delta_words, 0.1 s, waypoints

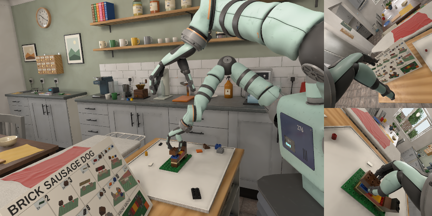R 37 433 1023, 0 100 0, -89 0 46, 26, tips 14 18 105, 20 57 105, 5 57 105. L 25 85 591, 0 100 0, 100 0 -3, 81, tips 13 10 103, 18 -89 104, 3 -90 105. Base. Camera 1385, -1 22 98, 100 6 0

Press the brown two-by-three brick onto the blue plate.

R right 0 close 15t502518496i499492498m500493498 L left 1 near 1 tipaway 0 B500500500
